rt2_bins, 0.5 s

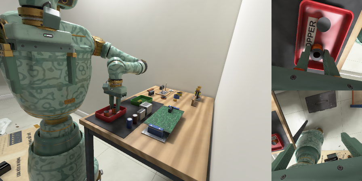R 426 -210 228, 0 0 -100, 0 -100 0, 110. L 370 108 31, 0 0 -100, -100 1 0, 29. Base. Camera 761 -361 316, -48 83 -29, 85 52 8

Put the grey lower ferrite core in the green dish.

0 128 128 128 128 128 128 0 129 128 136 128 128 128 155 128 128 128
